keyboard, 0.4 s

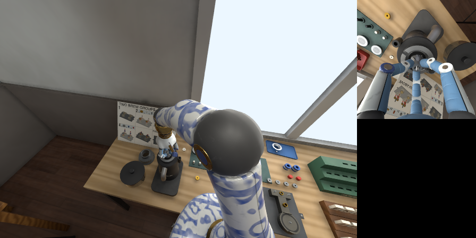R -57 599 351, 0 100 0, -100 0 4, 16, tips 0 -14 146, 15 9 146, -15 8 146. Base. Camera 845, 0 71 70, 100 0 0

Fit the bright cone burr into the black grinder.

> f10 x15
